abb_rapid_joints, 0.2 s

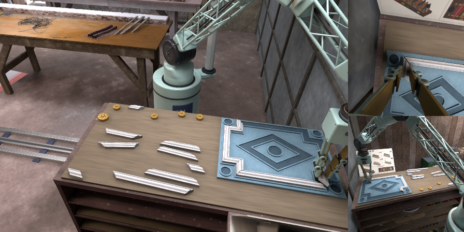R joints -18 42 81 0 58 45, 870 283 76, 0 0 -100, -44 -90 0, 24. Torso joints 24. Base. Camera 1277 -378 786, -74 21 -64, 26 96 1
MoveAbsJ [-18.5,41.6,80.8,0.3,57.5,44.7], vmax, fine, tool0;
g_MoveTo 23.9;
Set_torso [23.8];
Set_base [0.0,0.0,0.0];

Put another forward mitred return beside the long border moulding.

MoveAbsJ [-18.6,41.9,81.0,0.3,57.1,44.7], vmax, fine, tool0;
g_MoveTo 15.5;
Set_base [-0.1,-0.2,0.0];
